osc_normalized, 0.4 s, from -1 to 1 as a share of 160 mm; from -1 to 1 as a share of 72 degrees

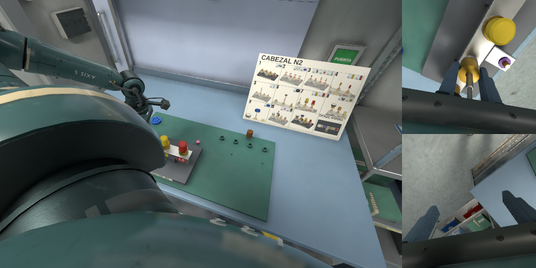R 357 -214 330, 0 0 -100, 0 100 0, 110. L 230 506 108, -1 1 -100, -73 -68 0, 33. Base. Head 47 46. Camera 84 59 558, 47 51 -72, 73 -68 0

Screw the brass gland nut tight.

[0.000, 0.000, 0.000, 0.000, 0.000, 0.000, -1.00, -0.001, 0.000, -0.002, -0.010, 0.002, -0.711, 0.61, 0.000, 0.000, 0.000, 0.000, 0.000]
